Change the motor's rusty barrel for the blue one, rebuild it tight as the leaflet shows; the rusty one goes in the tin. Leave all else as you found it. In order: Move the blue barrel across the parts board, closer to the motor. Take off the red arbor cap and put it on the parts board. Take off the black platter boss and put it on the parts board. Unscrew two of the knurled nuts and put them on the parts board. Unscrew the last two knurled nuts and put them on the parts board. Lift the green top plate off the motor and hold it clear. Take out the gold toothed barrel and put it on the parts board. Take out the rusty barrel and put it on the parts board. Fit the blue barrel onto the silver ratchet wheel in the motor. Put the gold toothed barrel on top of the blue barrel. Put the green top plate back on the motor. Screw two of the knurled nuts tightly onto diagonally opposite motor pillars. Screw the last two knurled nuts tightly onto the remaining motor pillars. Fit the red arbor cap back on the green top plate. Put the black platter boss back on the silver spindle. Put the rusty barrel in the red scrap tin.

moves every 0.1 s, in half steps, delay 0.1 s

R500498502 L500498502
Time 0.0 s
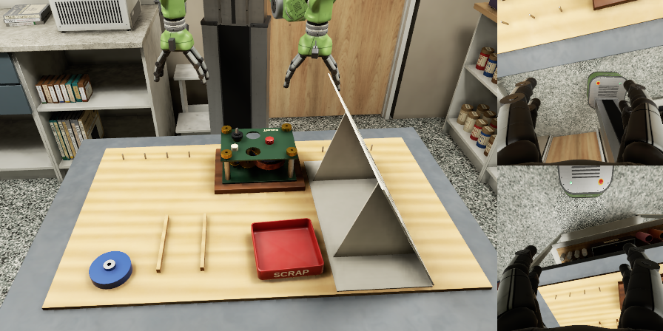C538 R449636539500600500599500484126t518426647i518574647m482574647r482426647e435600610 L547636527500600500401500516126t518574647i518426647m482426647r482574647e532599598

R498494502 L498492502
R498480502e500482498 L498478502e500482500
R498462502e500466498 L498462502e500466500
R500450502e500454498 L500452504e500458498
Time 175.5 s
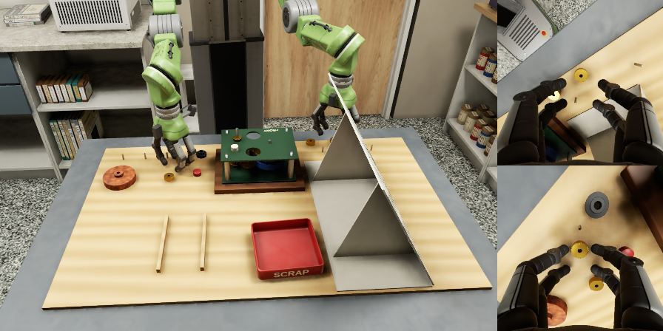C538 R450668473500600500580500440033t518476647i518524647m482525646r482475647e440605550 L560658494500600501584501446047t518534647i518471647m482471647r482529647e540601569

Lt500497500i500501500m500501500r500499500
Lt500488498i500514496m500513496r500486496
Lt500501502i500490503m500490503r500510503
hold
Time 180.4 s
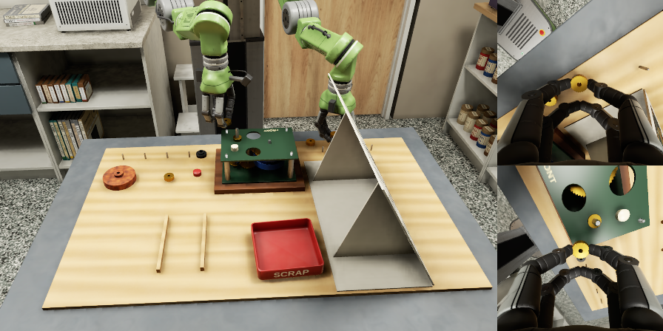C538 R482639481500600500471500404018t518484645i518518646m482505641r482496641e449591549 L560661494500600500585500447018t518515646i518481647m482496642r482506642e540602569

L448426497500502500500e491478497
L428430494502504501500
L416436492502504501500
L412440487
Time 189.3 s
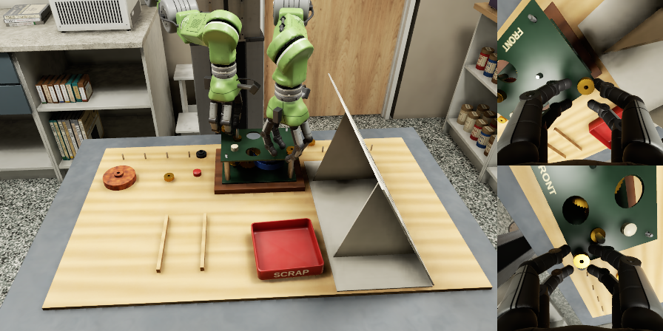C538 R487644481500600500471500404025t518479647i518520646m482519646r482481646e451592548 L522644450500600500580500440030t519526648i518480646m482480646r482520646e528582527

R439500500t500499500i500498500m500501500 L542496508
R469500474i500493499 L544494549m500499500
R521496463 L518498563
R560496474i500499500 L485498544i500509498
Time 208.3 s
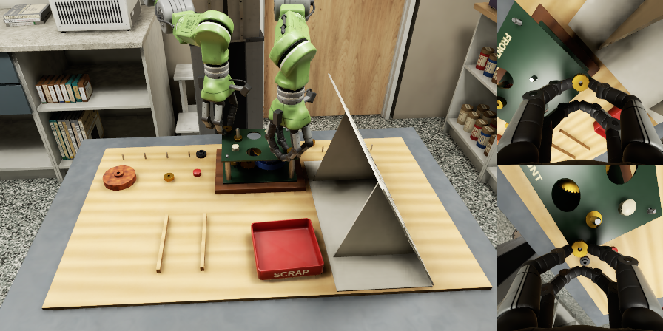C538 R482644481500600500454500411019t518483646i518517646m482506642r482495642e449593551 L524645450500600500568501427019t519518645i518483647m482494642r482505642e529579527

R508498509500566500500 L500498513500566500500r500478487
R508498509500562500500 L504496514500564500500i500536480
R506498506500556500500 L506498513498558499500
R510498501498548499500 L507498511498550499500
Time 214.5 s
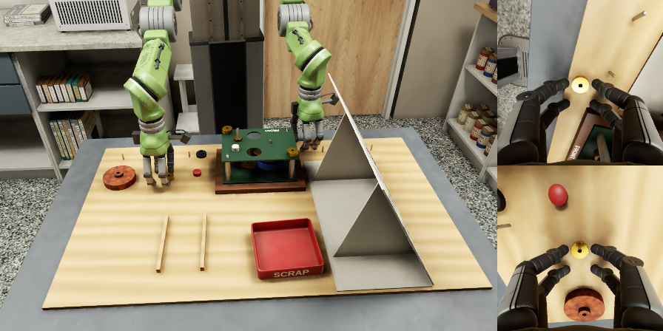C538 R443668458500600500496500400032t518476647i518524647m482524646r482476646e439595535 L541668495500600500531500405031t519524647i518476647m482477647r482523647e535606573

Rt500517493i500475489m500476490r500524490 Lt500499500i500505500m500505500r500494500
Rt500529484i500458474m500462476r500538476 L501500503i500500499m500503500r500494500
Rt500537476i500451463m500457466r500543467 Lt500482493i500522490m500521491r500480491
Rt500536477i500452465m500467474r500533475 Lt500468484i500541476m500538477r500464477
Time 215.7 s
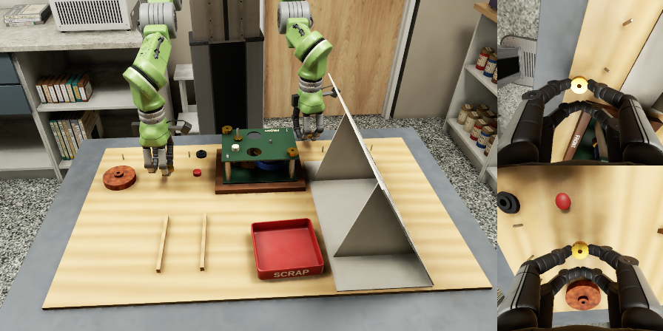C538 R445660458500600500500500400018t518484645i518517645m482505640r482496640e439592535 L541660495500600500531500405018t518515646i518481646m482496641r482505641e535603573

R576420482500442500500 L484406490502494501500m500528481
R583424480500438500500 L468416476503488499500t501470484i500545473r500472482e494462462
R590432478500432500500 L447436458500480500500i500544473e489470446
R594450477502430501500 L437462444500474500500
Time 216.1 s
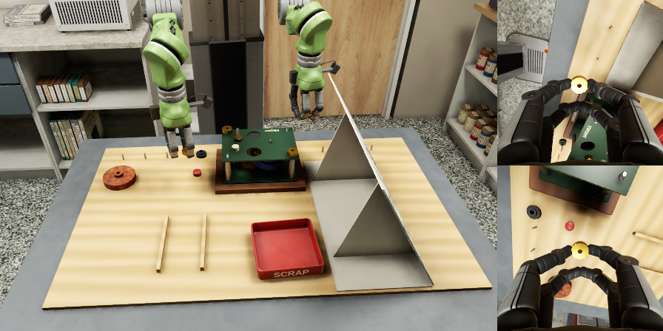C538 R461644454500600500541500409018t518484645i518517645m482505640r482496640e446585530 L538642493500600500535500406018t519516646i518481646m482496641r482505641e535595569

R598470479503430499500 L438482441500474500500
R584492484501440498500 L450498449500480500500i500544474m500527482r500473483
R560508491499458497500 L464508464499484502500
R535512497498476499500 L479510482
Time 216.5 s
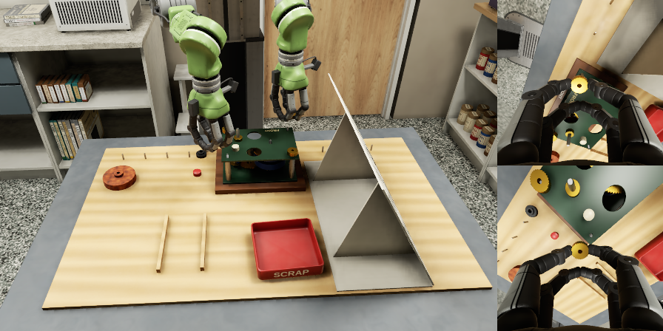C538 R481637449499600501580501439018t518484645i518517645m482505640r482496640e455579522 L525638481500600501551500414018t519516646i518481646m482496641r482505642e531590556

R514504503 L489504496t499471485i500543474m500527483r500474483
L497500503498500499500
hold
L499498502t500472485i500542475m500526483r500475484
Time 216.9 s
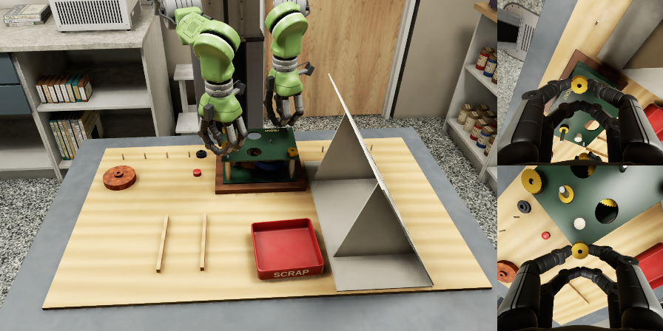C538 R485639448499600500586501448018t518484645i518517645m482505640r482496640e458579521 L522639478500600501554501416018t519516646i518481646m482496642r482505642e530590554

Li500541476m500525484r500475485
Lt500473486r500476485
Li500541477
Lm500524484
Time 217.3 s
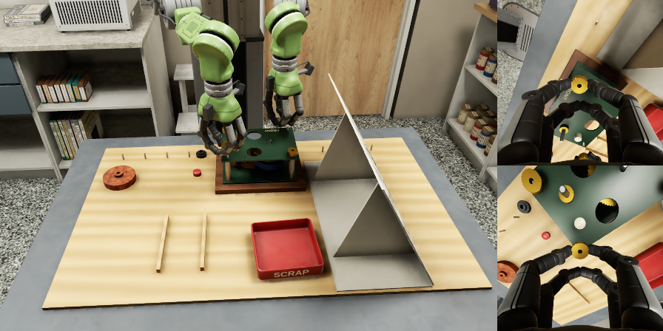C538 R485639448500600500585500448018t518484645i518517645m482505640r482496640e458579520 L522639478500600500554500416018t519516646i518481646m482496642r482506642e530590554

hold
hold
hold
R499498504
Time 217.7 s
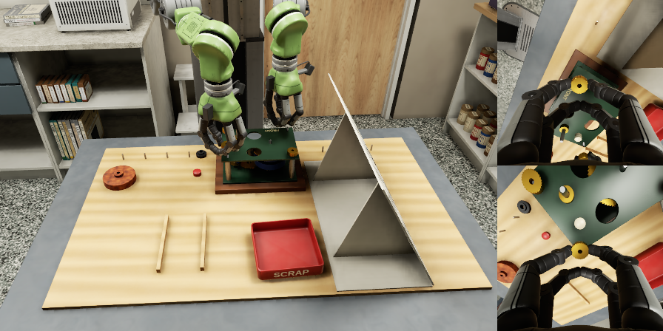C538 R485639448500600500585500448018t518484645i518517645m482505640r482496640e458580521 L522639478500600500554500416018t518516646i518481647m482496642r482506642e530590554

hold
L499498504
hold
L499500504
R501508503 L501508503
R501518503 L503516503
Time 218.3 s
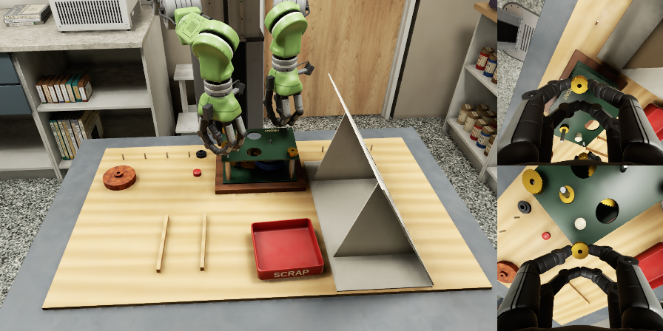C538 R485639448500600500585500448018t518484645i518517645m482505640r482496640e458580521 L522639478500600500554500416018t518516646i518481647m482496642r482506642e530590554

R501518504 L503516503
R501512504 L501512503
R501508503 L501508503
R499506502 L499506502
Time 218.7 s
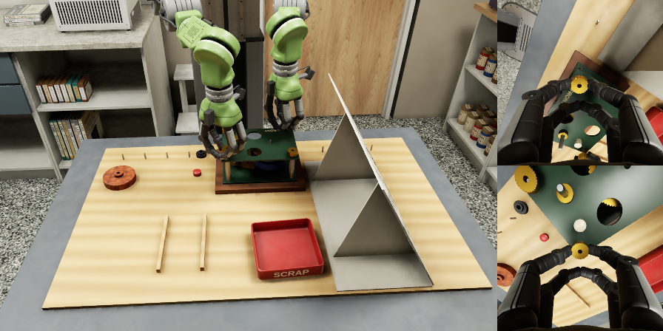C538 R485643448500600500585500448018t518484645i518517645m482505640r482496640e458581521 L523643478500600500554500416018t518516646i518481647m482496642r482506642e530592555

Ri499450463m500465473r500534474 L499504504
R499502504
hold
L499500502
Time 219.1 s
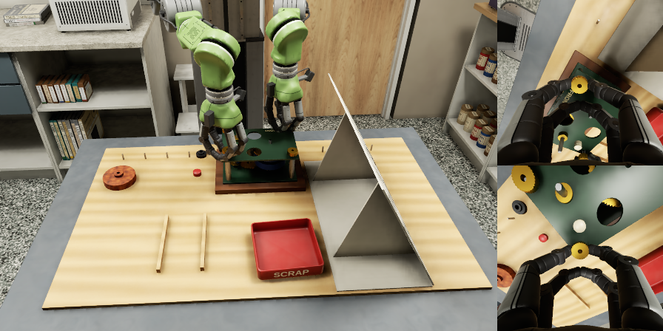C538 R486643448500600500585500448018t518484645i518517645m482505640r482496640e458582521 L523644478500600500554500416018t518516646i518482647m482496642r482506642e530592555

hold
hold
Rt501536478i499450464
Ri499450464 Li499540477m500524485r500477486
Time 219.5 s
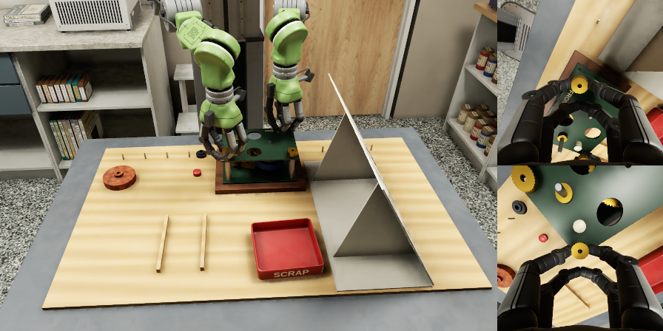C538 R486643448500600500585500448018t518484645i518517645m482505640r482495640e458582521 L523644478500600500554500416018t518516646i518482647m482496642r482506642e530592555

Rt501529485i499459475m500472481r500527482 Lt500479491i500531485m500518490r500482490
Rt500510496i500484494m500489495r500510495 Lt500493497i500512496m500507497r500493497
Rt499499500i500499500m500500501r500500501 Lt500501500i500500501m500499500r500501500
Rt499499500i500501500m500501500r500499500 Lt500501500i500499500
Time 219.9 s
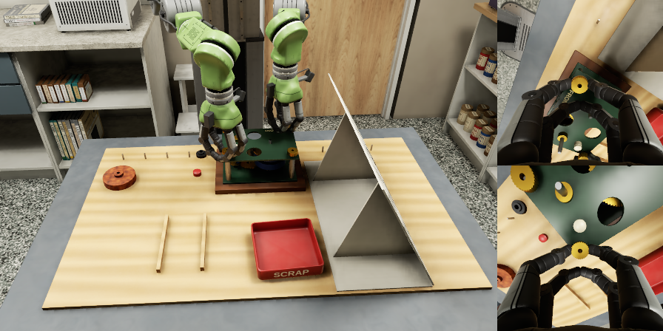C538 R485644448500600500585500448019t519483645i518518646m482505641r482495641e458582521 L523644478500600500554500416019t518517647i518481647m482495642r482506642e530592555

Rt499499499 Lt500501500i500498500m500499500r500501500
Lt500501499i500498499m500498499r500502499
Lt500502500i500498500m500498500r500502500
Rt500501500 Lt500502500i500498500
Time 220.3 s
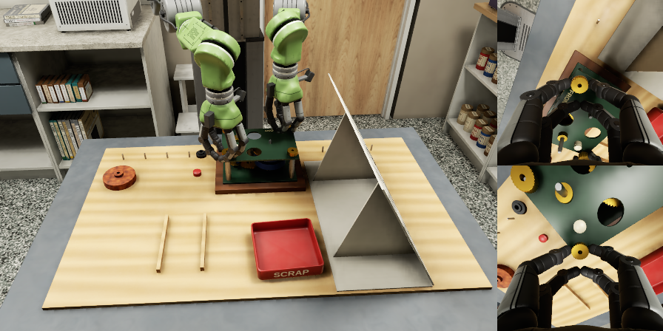C538 R485644448500600500585500448024t518480645i518520646m482507642r482493641e458582521 L523644478500600500554500416024t518519647i518479647m482493643r482508642e530592555

R496498499 L497500501t500501500i500499500m500495502r500505502
R489500483i500498499 L484500486i500501500m500491503r500508503
R483500471 L479502474m500490503r500509503
R493500470t500502500 L513500487m500492502r500507502
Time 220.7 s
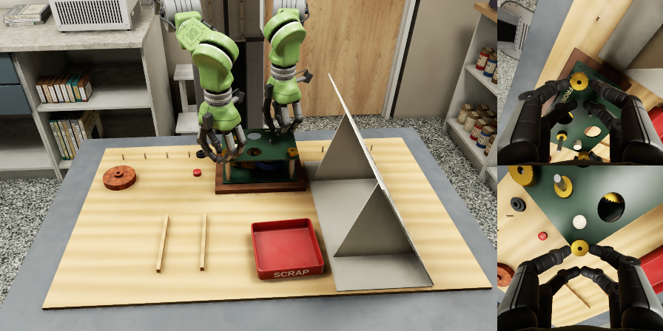C538 R484644446500600500585500448023t518481645i518519646m482507642r482493641e458581520 L521644476500600500554500416027t518521646i518478647m482487644r482514644e530592553

R512500485t501500500i500500501m500506501r500495501 L551500518m500495501
R534498524t501499501i500501501m500509503r500491503 L540498543m500497501r500503501
R544496555t501498501i500502501m500511504r500489504 L501498551i500511498
R517498563501498498500t501500501r500491504 L458498524500500500500i500506498
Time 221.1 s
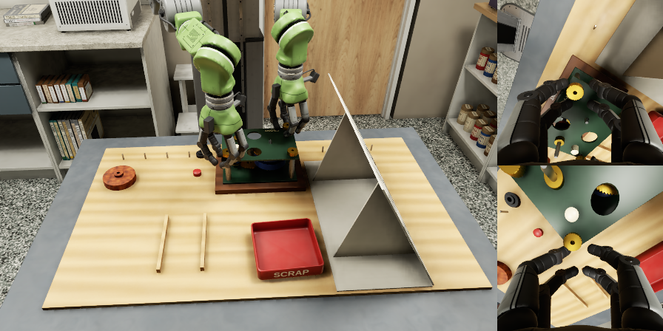C538 R486644445499600500585501448029t517475647i518519646m482513643r482488643e459580517 L526644480500600500554500416028t518520646i518476647m482480646r482520646e532593556

R481498544501500498500t501508499r500495502 L443498487i500502499
R451500494m500502501 L464500458m500499500
R449502453t500501500m500502501r500498501 L497502453t499490498i500499500
R481500445t500499500e504484451 L538500481e504494476
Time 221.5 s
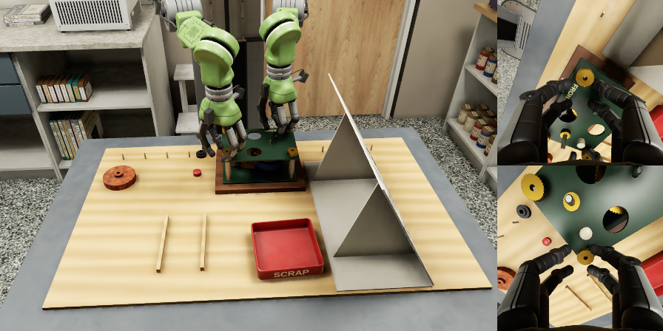C538 R485644452500600500586500449025t518480647i518521647m482519646r482481646e457583523 L519644478500600500554500416028t519525647i518480646m482480646r482520646e529592553

R521500465 L557498518t500499500e522502522
R549496512m500501500 L538498549t500501500e514510545
R550492551 L503496554i500512498
R517496561 L462498525
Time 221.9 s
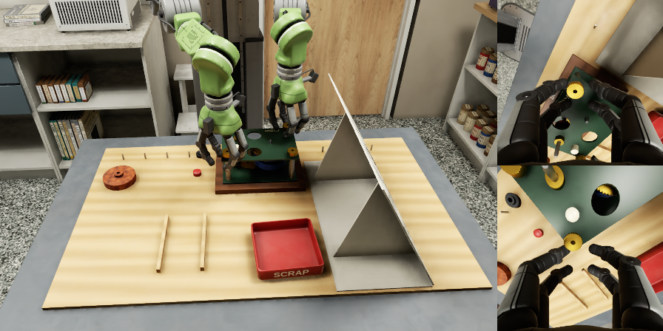C538 R486644445499600501586501448030t518475648i518521646m482520646r482480646e459580517 L525644480500600501555500416028t518520646i518476647m482479646r482520646e531592556

R479498543t501507498 L443500487i500502500
R451502494 L461500455
R447504452t500501500 L496502450t499490498i500499500
R481502445 L537500479i500499500
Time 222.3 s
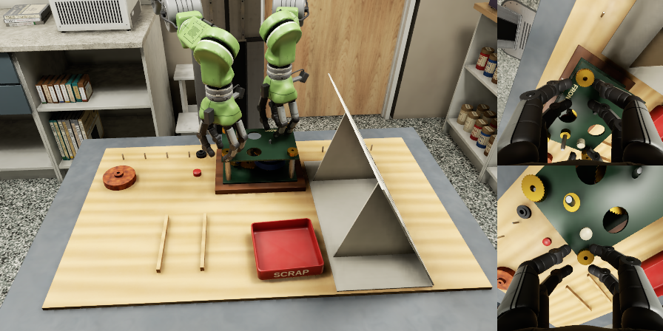C538 R484644450500600500586500449030t519479646i518525647m482520646r482480646e457583523 L519644477500600501554500416027t519523647i518480646m482479646r482520646e529591553

R521502465 L557498520t500499500
R549494511 L539498552
R551492553 L505496554i500512498
R519496563r500499500 L462496525
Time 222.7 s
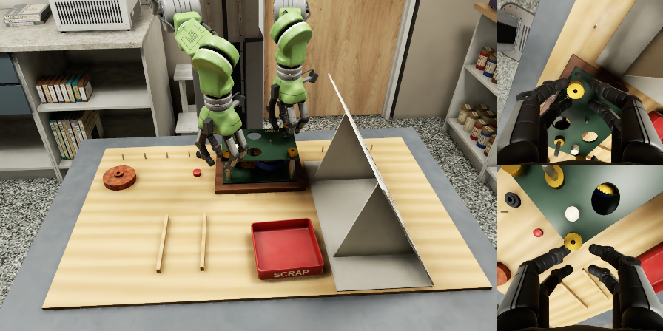C538 R486644445499600501586501448030t518475648i518521646m482520646r482480646e459579517 L525644480500600501555500416028t518520646i518476647m482479646r482521646e531592556

R479498542 L441498486i500502500
R449502493 L461502455
R447504452 L496504450t499490498i500499500
R481502445 L536500481i500499500
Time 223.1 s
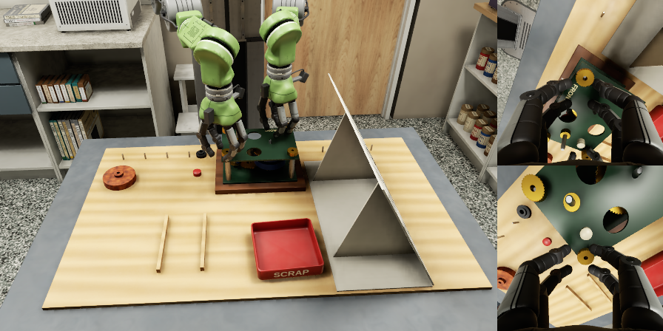C538 R484644450500600500586500449031t518479647i518526647m482520646r482479647e457583523 L519644477500600501554500416027t519523647i518480647m482479646r482521646e529591553

R521500465 L557498520t500499500
R550494513e524500498 L540498550
R552492552i500499500 L505496554t500501500i500511498
R517496561 L462496525
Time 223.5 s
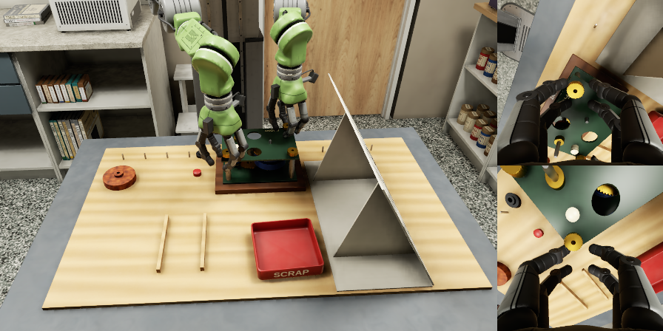C538 R486644445500600501586501448030t518475648i518521646m482520646r482479647e459580517 L525644480500600500555500416028t519520647i518476647m482479646r482521646e531592556

R479496542 L442498484i500502500
R449502493 L461500455
R447504452 L495502452t499490498
R481502445 L536500481
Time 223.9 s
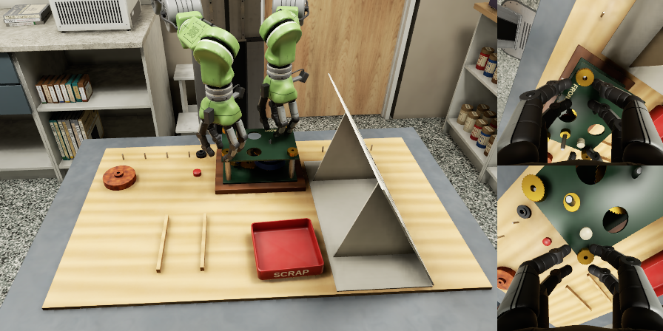C538 R484644450500600500586500449031t518479647i518526648m482520646r482479647e457584523 L519644477500600501554500416027t519523647i518479647m482479646r482521646e529591553

R521500465i500492498 L557500518t500499500
R549494512i500497499 L540498537
R553494550 L507498534i500511497
R523496550 L484498516i500510497
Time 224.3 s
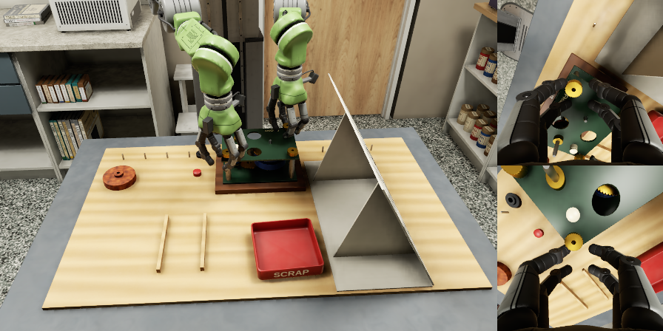C538 R486644446499600501586501448030t518475648i518521646m482520646r482479647e459580517 L525644478500600501555501416029t519520647i518475648m482479646r482521646e531591555

R492498525 L478498497i500504499
R474500495 Li500500501
R477502480 L492500493
R488502485
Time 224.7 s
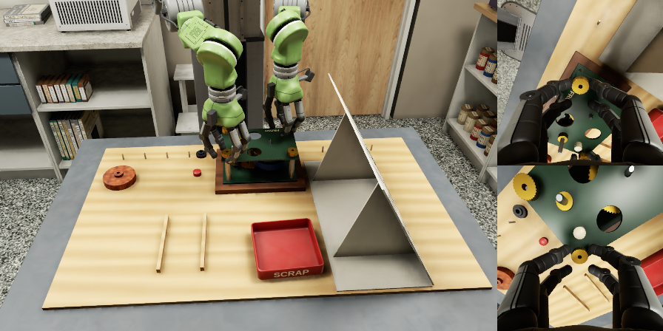C538 R486644450500600500586500448026t518479647i518521646m482520646r482479647e458582522 L523644479500600500555500416025t519521647i518480646m482479646r482521646e530591555

R497498497
L500498506
Li500501499
hold
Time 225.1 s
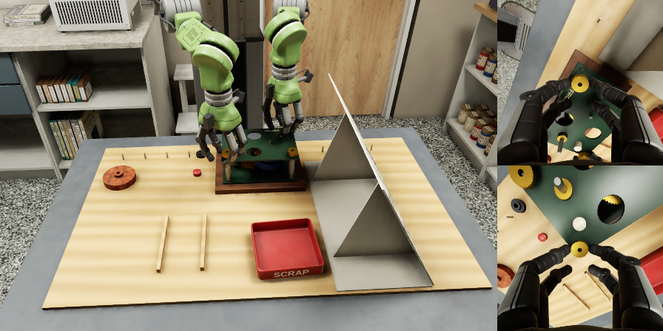C538 R485644448500600501586500448026t518479647i518521646m482520646r482479647e458581520 L522644478500600501554500416026t519521647i518479647m482479646r482521646e530591555

hold
hold
hold
hold
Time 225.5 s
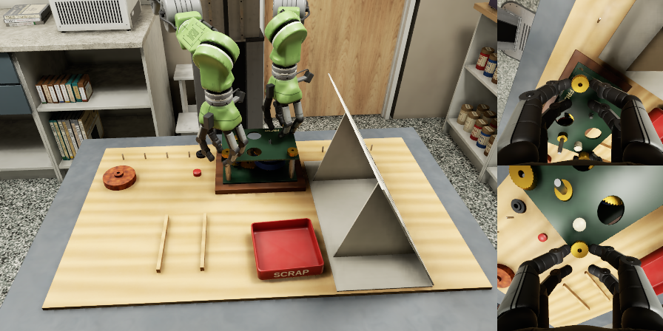C538 R485644448500600501586500448026t518479647i518521646m482520646r482479647e458581520 L522644478500600501554500416026t519521647i518479646m482479646r482521646e530591555

R499498502 L499500502
hold
R499500502
hold
hold
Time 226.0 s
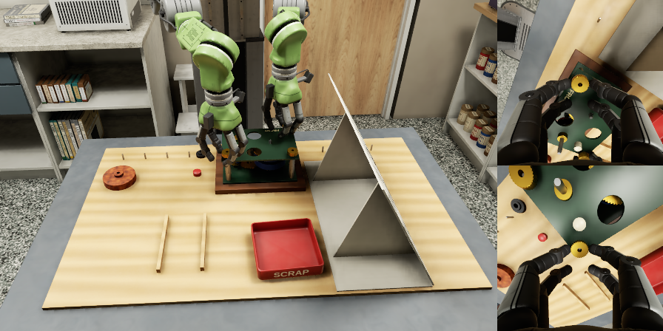C538 R485644448500600501586500448026t518479647i518521646m482520646r482479647e458581520 L522644478500600500554500416026t519521647i518479646m482479646r482521646e530591555

R490498486 L488498485
R484498473 L482498473
R496498475 L517498489
R512500489 L552500520
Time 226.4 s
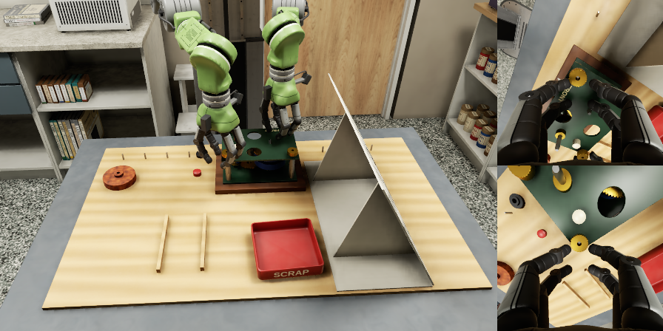C538 R484644445500600501586500448026t518479647i518521646m482520646r482479647e457580517 L520644475500600501554500416026t519521647i518479646m482479646r482521646e529590551

R535498522 L539498545i500503500
R543496555 L502498549i500511498
R517496561 L461498522i500506499
R481496542t501508498 L443498487i500502500
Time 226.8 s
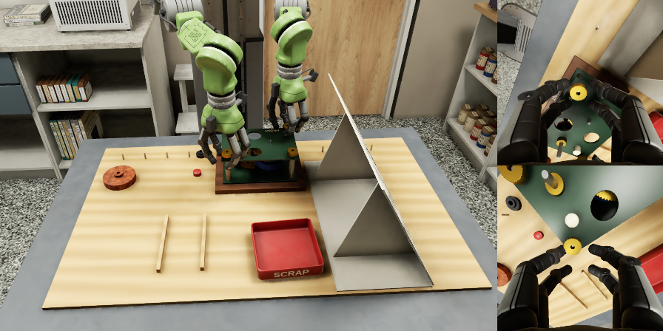C538 R488644447499600501586501449033t518472648i518521646m482520646r482479647e459580519 L525644481500600500554500416027t519521647i518478647m482479646r482521646e531592558

R451502494 L464500458
R448504455t500501500 L497502453t499491498i500499500
R481502445t500499500 L538500481
R521500465t500499500i500493499 L557498520t500499500
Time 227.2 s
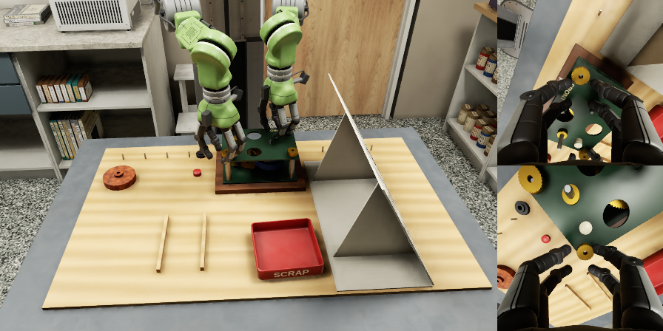C538 R483644448500600500586500449031t518480646i518527648m482520646r482479647e456582520 L520644475500600501554501416025t519521647i518480647m482479646r482521646e529590551

R549494512 L540498550i500505499
R551492554i500499500 L505496554t500501500i500512498
R517496561e498530544 L462496525
R479498542t501508498 L442498484i500502500
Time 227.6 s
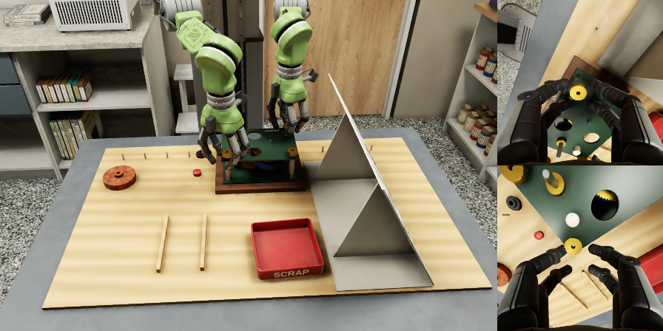C538 R488644447500600501586501448032t518472648i518520646m482520646r482479647e459580519 L525644481500600500554500416027t519520647i518478647m482479646r482521646e531592558

R449502493t500503499 L461500455
R447504452t500501500 L496502450t499491498i500499500
R482502443 L538502481
R521500465 L557500520t500499500
